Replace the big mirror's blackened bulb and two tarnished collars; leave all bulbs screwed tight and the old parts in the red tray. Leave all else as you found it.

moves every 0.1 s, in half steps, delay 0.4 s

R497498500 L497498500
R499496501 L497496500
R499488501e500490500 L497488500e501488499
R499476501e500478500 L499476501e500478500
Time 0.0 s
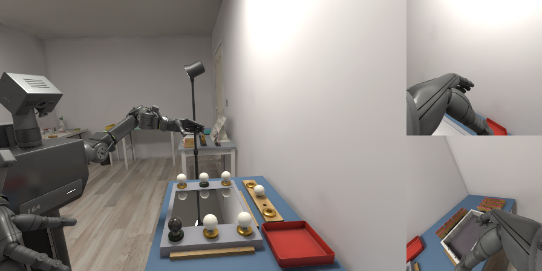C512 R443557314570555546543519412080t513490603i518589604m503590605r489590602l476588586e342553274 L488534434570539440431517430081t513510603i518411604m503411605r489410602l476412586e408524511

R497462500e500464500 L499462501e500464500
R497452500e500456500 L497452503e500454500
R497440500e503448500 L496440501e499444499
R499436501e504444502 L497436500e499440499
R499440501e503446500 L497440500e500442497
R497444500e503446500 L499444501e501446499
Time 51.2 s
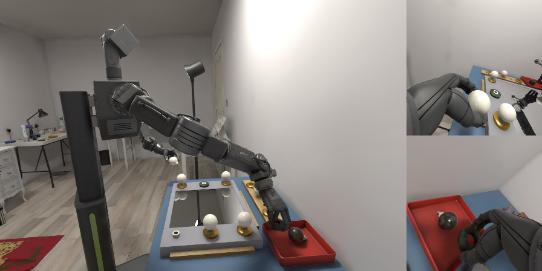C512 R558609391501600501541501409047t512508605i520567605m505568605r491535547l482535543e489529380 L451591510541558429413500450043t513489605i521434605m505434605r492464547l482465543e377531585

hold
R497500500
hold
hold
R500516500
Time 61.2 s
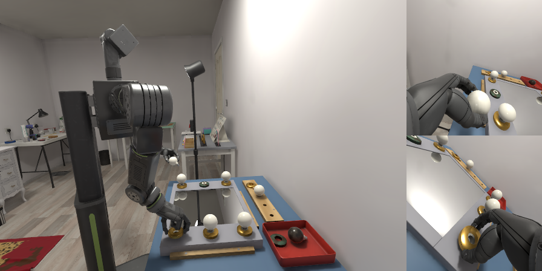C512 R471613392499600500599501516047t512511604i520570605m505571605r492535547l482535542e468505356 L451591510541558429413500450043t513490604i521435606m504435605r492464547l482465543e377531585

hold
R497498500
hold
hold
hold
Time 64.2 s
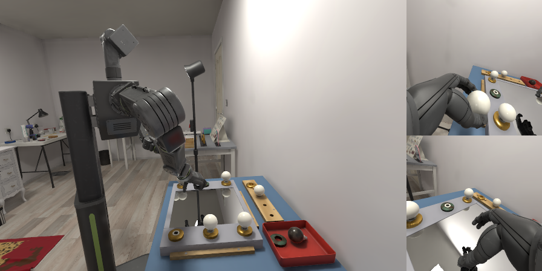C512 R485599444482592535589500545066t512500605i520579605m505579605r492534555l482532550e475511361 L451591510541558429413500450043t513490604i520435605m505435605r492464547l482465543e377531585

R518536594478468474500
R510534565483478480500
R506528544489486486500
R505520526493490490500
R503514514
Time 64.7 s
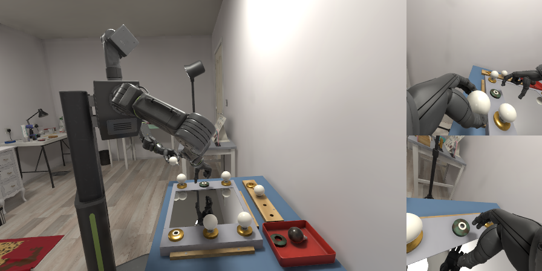C512 R493605477491599507566500575066t512500605i520579605m505579605r492534555l482533550e495530391 L451591511541558429413500450043t513490604i520435605m505435605r492464547l482465543e377531585

R501508507
hold
hold
R499500499
hold
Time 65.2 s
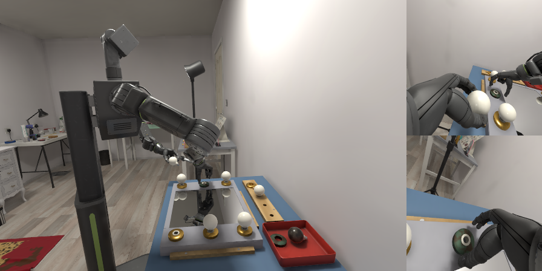C512 R495610485500600500558500581066t512500605i520579605m505579605r492534555l482533550e497533399 L451591511541558429413500450043t513490604i520435605m505435605r492464547l482465543e377531585

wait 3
R500498497
hold
hold
R499500499
hold
hold
R499502499
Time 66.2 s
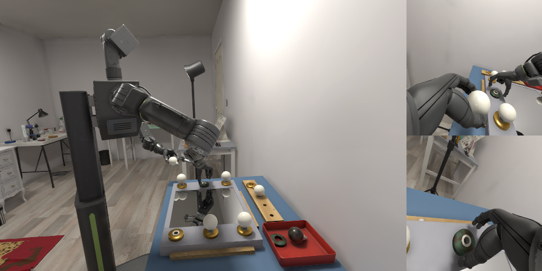C512 R495610485500600500558500581066t512500605i520579605m505579605r492534555l482533550e497534400 L451591511541558429413500450043t513490604i520435605m505435605r492464547l482465543e377531585

R497506500e504498507
R497510500t500501500i500498500m500498500
R499512501t500502500
R500512500t501507501i500496501m500496500r500500499l500501499
R499514499t500499500i500499500m500499500r500500501l500500501
R499514499t500504500i500497500m500497500r500500499l501500500
R499514499t500498499i500501499m500501500r500500501l500500501
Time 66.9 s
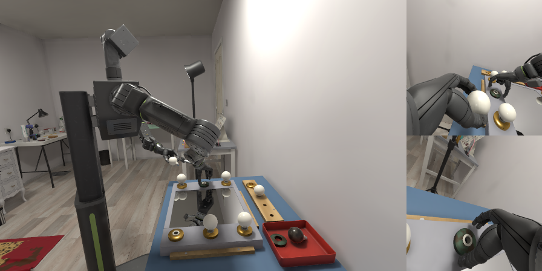C512 R495612486500600500558500581064t512501605i520578605m505578605r492534555l482533550e497534400 L451591511541558429413500450043t513490604i520435605m505435605r492464547l482465543e377532585

R499512499t500501500i499500500m500499500
R497512500t500497500i500502500m500502500
R497510500499498499500t500502500i500496500m500497500
R499498499500500500500t500508499i500491500m500495500
Rt500509500i500490500 Lt501480497i500508499m499509498
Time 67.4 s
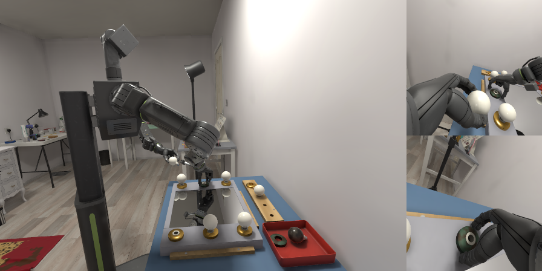C512 R495615486500600500558500581058t513504605i520575605m505575605r492534555l482533550e497535401 L451591511541558429413500450043t513490604i520435605m505435605r492464547l482465543e377532585

Rt500504500i500495500m501495500
Rt500499500i500501500m500495500
Rt500501500i500499500m500499500
Rt500505500i500497500r500500498l501500499
Rt500507500l501500498
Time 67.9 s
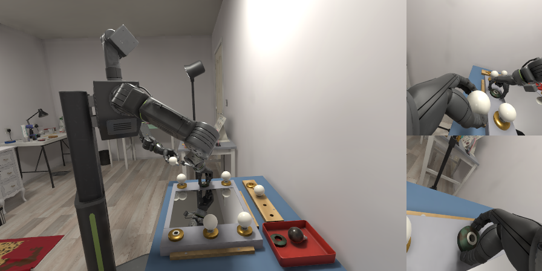C512 R495616486500600500558500581050t512508605i520569605m505571605r492534556l482533550e497536401 L451591511541558429413500450043t513490604i520435605m505435605r492464547l482465543e377532585

Rt500511499i499495499m500496499r500500497
R499498499500498500500t501514499i499493499m500494499l500500498
R499484499r500500498l500500498
R499466499500500500500t501514498i499491499m500493499r500500498
R507448487503508503500r500500498l501501498
R519440471507520507500t500514498r500500498
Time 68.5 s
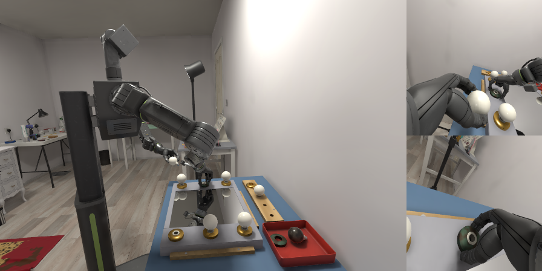C512 R495615486500600500558500581048t513508605i520569605m505570605r492534554l482533549e497536401 L451591511541558429413500450043t513490604i521435605m504435605r492464547l482465543e377532585

R538442439514536514500r500500498l500500498
R557448409519550520500e474448403
R575460384525560523500r500500498l500500498e460442389
R582470372529566522500e450442393
R584480365531568518500
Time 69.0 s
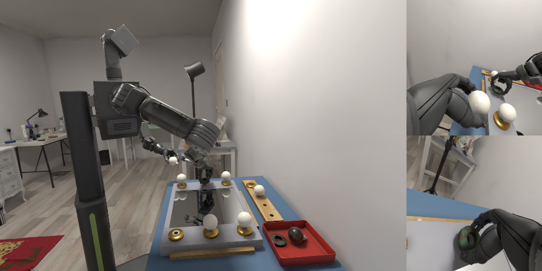C512 R497609484498600501561500579047t513509604i520569605m505569605r492534551l483534546e497532398 L451591511541558429413500450043t513490604i521435605m504435605r492464547l482465543e377532585

R584486365531568515500
R582492366529564511500r500501499l500501499
R582494366525560506500
R582496366517556503500
R581498367510552502500
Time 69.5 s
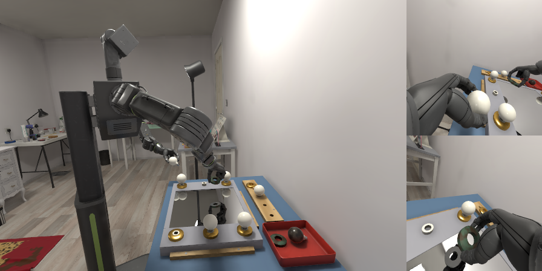C512 R511600462488597522588500547047t512509604i520569605m505569605r492534548l482534544e489521376 L451591510541558429413500450043t513490604i521435605m504435605r492464547l482465543e377531585

R581500370500546500500t501514499r499501499
R582500372493542498500
R584500373483536500500
R582502375474532502500
R583506376469526505500
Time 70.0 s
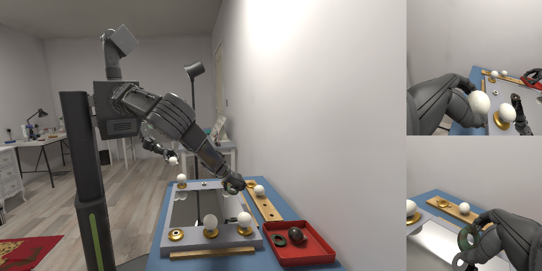C512 R529599435497591542600501505047t512509604i520569605m505569605r492535547l482535543e479512364 L451591510541558429413500450043t513490604i521435605m504435605r492464547l482465543e377531585

R583512376464524506500
R581520382464520509500
R575528390464518509500e536530535
R564534408470514509500
R553534425473510506500
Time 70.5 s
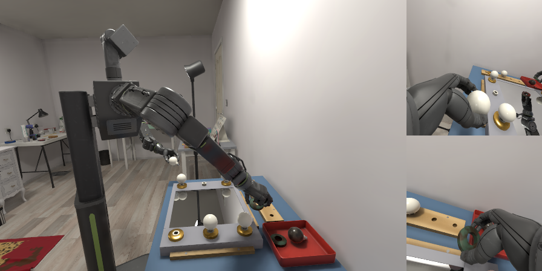C512 R547600407506595531598500479047t512509604i520568605m505569605r491535547l482535543e477510362 L451591510541558429413500450043t513490604i521435605m504435605r492464547l482465543e377531585

R538530447479506507500
R525526462484504504500
R515520478489502503500
R509514486
R504506493
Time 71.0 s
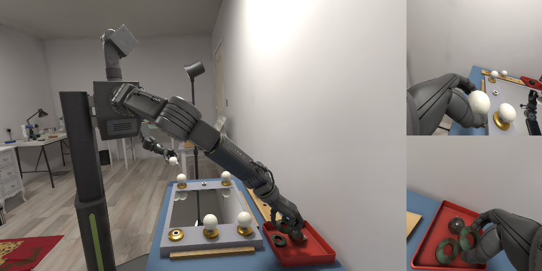C512 R563606384502600509594501467047t512509604i520568605m505569605r491535547l482535543e484516368 L451591510541558429413500450043t513490604i521435605m504435605r492464547l482465543e377532585

R500502497497500500500
hold
R499498501
R499498501
hold
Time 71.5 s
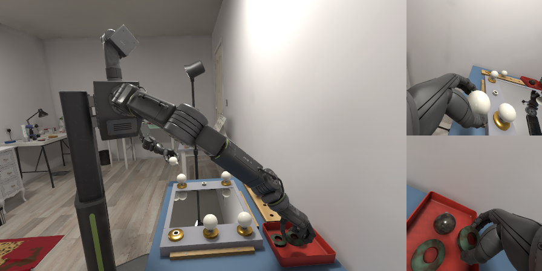C512 R567611378500600501594500465047t512509604i520568605m505569605r491535547l482535543e487520373 L451591510541558429413500450043t513490604i521435605m504435605r492464547l482465543e377532585

hold
hold
hold
R496496501
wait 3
R496516504
R496532507
